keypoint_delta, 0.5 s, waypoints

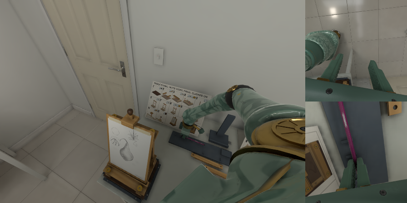R 214 727 458, 0 100 0, -43 0 -90, 6. L -515 399 -47, 1 100 -1, -71 1 70, 54. Base. Head -35 42. Camera 767, 0 67 74, 100 0 0

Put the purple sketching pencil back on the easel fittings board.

R501507500498500494503500504 L501500501498500497499500499 B500499500 E500500
